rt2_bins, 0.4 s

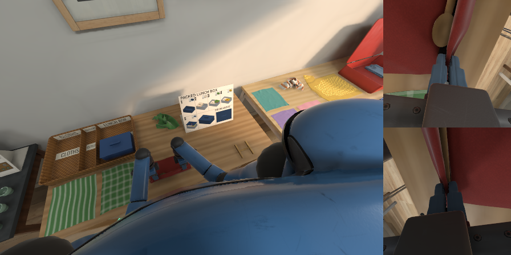R 317 -53 802, -36 0 -93, 93 1 -36, 7. L 319 136 802, -35 -1 -94, -94 -1 35, 7. Base. Camera 95 -24 1661, 49 -18 -85, -35 -94 0

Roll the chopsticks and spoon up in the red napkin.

0 131 128 128 129 131 128 237 130 128 128 128 131 128 238 128 128 128
